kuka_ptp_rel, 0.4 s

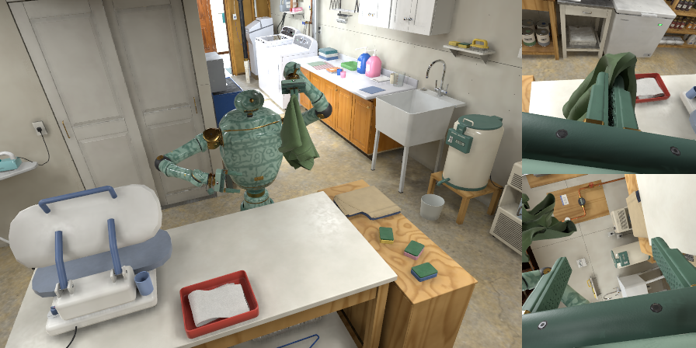R joints 60 74 -58 119 -45 41 -172, 445 -166 262, 25 94 -22, -3 -21 -98, 90. L joints 126 25 -48 88 106 -122 83, 508 126 669, 89 -25 -38, -27 -96 0, 4. Torso joints 341. Base. Camera 1886 -350 1162, -84 18 -51, 25 96 -8

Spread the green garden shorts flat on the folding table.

R: PTP_REL {A1 -4.16, A2 -0.16, A3 4.58, A4 -0.58, A5 0.70, A6 1.62, A7 -0.41}
L: PTP_REL {A1 1.97, A2 -1.87, A3 0.88, A4 -3.59, A5 -1.14, A6 0.41, A7 -2.02}
L: GRIP(0.0)
